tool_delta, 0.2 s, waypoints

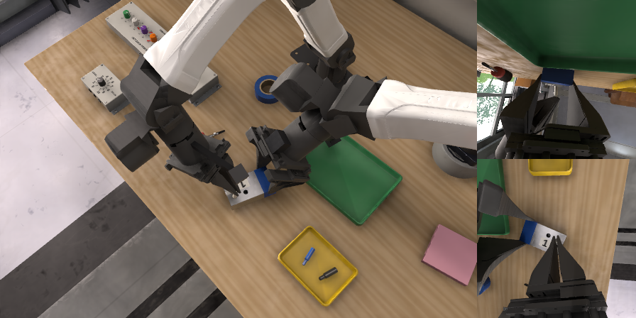R -45 644 257, 34 91 -24, -57 0 -82, 4. L 15 681 294, -68 68 -28, 38 0 -92, 50. Camera 706, -5 90 44, 100 6 0

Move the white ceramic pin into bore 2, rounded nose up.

R499500500499504499496 L500500500500500500490
